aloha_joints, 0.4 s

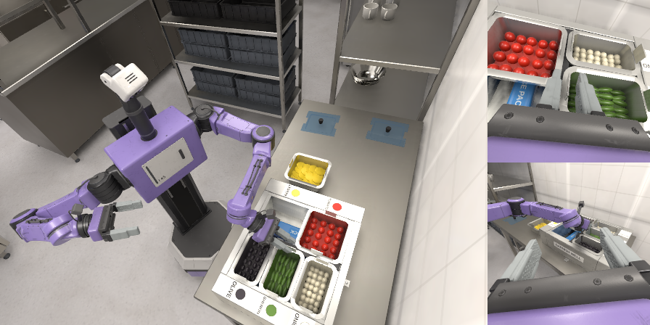R joints 103 112 109 140 -12 -49 143, 365 -213 380, 50 85 -16, 86 -48 18, 94. L joints 87 22 93 86 -3 104 53, 687 101 161, 79 29 -54, 35 -94 1, 26. Torso joints 666. Base. Camera 946 -162 1072, -54 34 -77, 67 73 -15
[1.511, 0.390, 1.626, 1.509, -0.052, 1.812, 0.931, 0.27, 1.798, 1.959, 1.901, 2.446, -0.214, -0.859, 2.488, 1.00, 0.666, 0.000, 0.000, 0.000]

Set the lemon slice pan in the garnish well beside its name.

[1.485, 0.736, 1.763, 1.792, 0.172, 1.553, 0.750, 0.27, 1.798, 1.958, 1.902, 2.445, -0.215, -0.859, 2.489, 1.00, 0.666, 0.000, 0.000, 0.000]
